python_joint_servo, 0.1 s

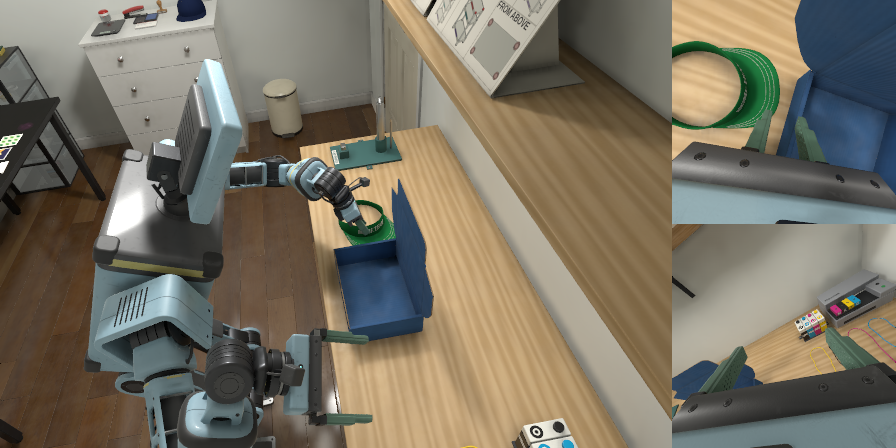R joints 44 69 38 131 -112 89 44, 443 -470 445, 92 -5 -39, -16 -95 -26, 110. L joints 82 35 -52 110 -134 96 60, 563 175 126, 42 -6 -91, 6 -99 10, 34. Torso joints 391. Base. Camera 412 -797 1116, 5 71 -70, 98 -16 -9
right.servo_j([0.772, 1.202, 0.662, 2.282, -1.960, 1.550, 0.762])
right.gripper.move(0.110)
left.servo_j([1.425, 0.613, -0.901, 1.920, -2.332, 1.675, 1.046])
left.gripper.move(0.034)
torso.move(0.391)
base.move(0.000, 0.000, 0.000)

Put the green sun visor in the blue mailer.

left.servo_j([1.393, 0.647, -0.887, 1.870, -2.371, 1.642, 1.082])
left.gripper.move(0.052)
